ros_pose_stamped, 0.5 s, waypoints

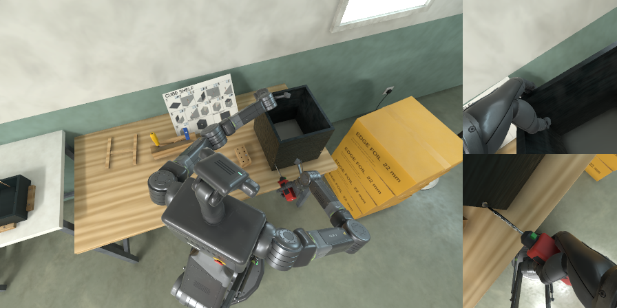R 369 -139 820, -54 65 -53, 47 -29 -83, 0, tips 19 38 119, 20 51 121, 5 31 98, -10 35 107, -24 47 100. L 742 122 1022, 28 0 -96, -74 -64 -22, 47, tips 15 -16 125, 21 -77 125, 3 -79 125, -12 -79 121, -27 -80 110. Base. Camera -169 -157 2033, 45 25 -86, 46 -89 -2
right_pose: {position: {x: 0.3692, y: -0.1388, z: 0.8203}, orientation: {x: -0.793, y: -0.369, z: 0.123, w: 0.468}}
right_gripper: {position: 0.0000}
right_thumb: {thumb_x: 0.0186, thumb_y: 0.0376, thumb_z: 0.1194}
right_index: {index_x: 0.0203, index_y: 0.0507, index_z: 0.1208}
right_middle: {middle_x: 0.0055, middle_y: 0.0308, middle_z: 0.0983}
right_ring: {ring_x: -0.0102, ring_y: 0.0353, ring_z: 0.1069}
right_little: {little_x: -0.0242, little_y: 0.0474, little_z: 0.0995}
left_pose: {position: {x: 0.7424, y: 0.1221, z: 1.0215}, orientation: {x: -0.896, y: 0.421, z: -0.131, w: 0.059}}
left_gripper: {position: 0.0471}
left_thumb: {thumb_x: 0.0150, thumb_y: -0.0156, thumb_z: 0.1245}
left_index: {index_x: 0.0213, index_y: -0.0769, index_z: 0.1252}
left_middle: {middle_x: 0.0035, middle_y: -0.0785, middle_z: 0.1251}
left_ring: {ring_x: -0.0120, ring_y: -0.0787, ring_z: 0.1214}
left_little: {little_x: -0.0274, little_y: -0.0804, little_z: 0.1096}
base: {forward: 0.0000, left: 0.0000, turn_left: 0.000}

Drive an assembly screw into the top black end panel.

right_pose: {position: {x: 0.3707, y: -0.1358, z: 0.8226}, orientation: {x: -0.786, y: -0.365, z: 0.128, w: 0.482}}
right_thumb: {thumb_x: 0.0196, thumb_y: 0.0693, thumb_z: 0.1049}
right_index: {index_x: 0.0194, index_y: 0.0340, index_z: 0.1129}
right_middle: {middle_x: 0.0063, middle_y: 0.0227, middle_z: 0.0831}
right_ring: {ring_x: -0.0102, ring_y: 0.0328, ring_z: 0.1046}
right_little: {little_x: -0.0194, little_y: 0.0374, little_z: 0.0936}
left_pose: {position: {x: 0.7413, y: 0.1155, z: 1.0196}, orientation: {x: -0.894, y: 0.425, z: -0.132, w: 0.054}}
left_gripper: {position: 0.0315}
left_thumb: {thumb_x: 0.0146, thumb_y: -0.0162, thumb_z: 0.1247}
left_index: {index_x: 0.0211, index_y: -0.0619, index_z: 0.1222}
left_middle: {middle_x: 0.0035, middle_y: -0.0787, middle_z: 0.1251}
left_ring: {ring_x: -0.0121, ring_y: -0.0789, ring_z: 0.1214}
left_little: {little_x: -0.0271, little_y: -0.0806, little_z: 0.1091}
